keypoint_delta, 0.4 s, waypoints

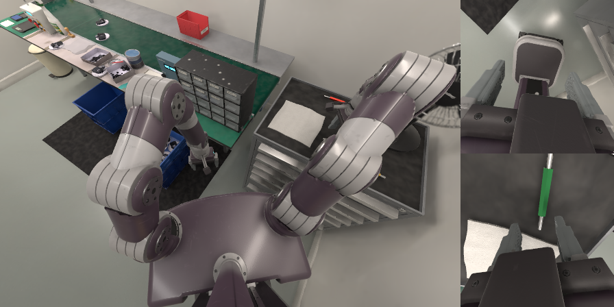R 439 579 412, 0 100 0, -2 0 -100, 53. L -117 722 326, 0 100 0, 99 0 15, 94. Base. Camera 930, 0 88 47, 100 0 0

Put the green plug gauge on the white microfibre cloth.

R534494477525499499474499500 L500500500 B500500500
